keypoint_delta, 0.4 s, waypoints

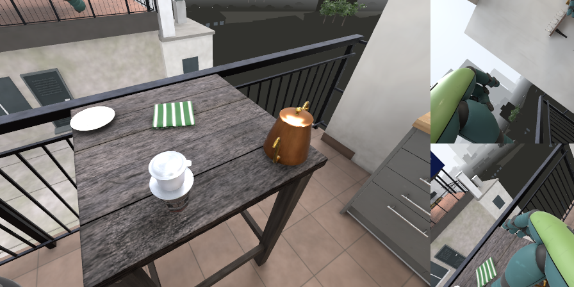R 234 -1 248, -83 30 48, 51 5 86, 96, tips 15 -12 123, 21 106 124, 4 106 125, -13 107 122, -28 104 102. L -152 4 343, 50 61 62, -65 73 -20, 72, tips 15 12 123, 15 -106 124, 6 -44 74, -10 -40 66, -21 -39 60. Camera 457, 0 69 73, 100 0 0

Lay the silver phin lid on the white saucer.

R500500500 L537567490483499507513547446t500500500i500500500m500500500r500500500l501500499
